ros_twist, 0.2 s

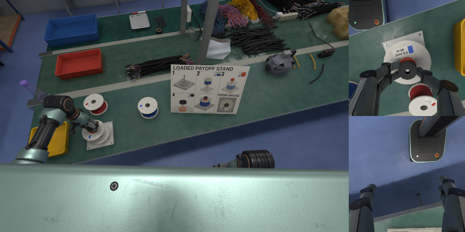R 198 -249 143, 0 0 -100, 0 100 0, 126, tips 0 -75 146, 12 74 147, -12 74 147. L 399 446 127, 0 0 -100, 7 100 0, 30, tips 0 27 145, 12 -21 146, -12 -20 146. Base. Camera 115 3 842, 45 1 -89, 2 -100 0

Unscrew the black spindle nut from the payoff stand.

right_twist: {linear: {x: 0.000, y: 0.000, z: 0.000}, angular: {x: 0.00, y: 0.00, z: 0.00}}
right_gripper: {position: 0.126}
right_thumb: {thumb_x: 0.000, thumb_y: 0.000, thumb_z: 0.000}
right_index: {index_x: 0.000, index_y: 0.000, index_z: 0.000}
right_middle: {middle_x: 0.000, middle_y: 0.000, middle_z: 0.000}
left_twist: {linear: {x: 0.002, y: 0.001, z: 0.001}, angular: {x: 0.00, y: 0.00, z: 2.03}}
left_gripper: {position: 0.015}
left_thumb: {thumb_x: 0.000, thumb_y: -0.031, thumb_z: -0.020}
left_index: {index_x: 0.000, index_y: 0.026, index_z: -0.015}
left_middle: {middle_x: 0.000, middle_y: 0.021, middle_z: -0.015}
cmd_vel: {linear: {x: 0.000, y: 0.000}, angular: {z: 0.00}}
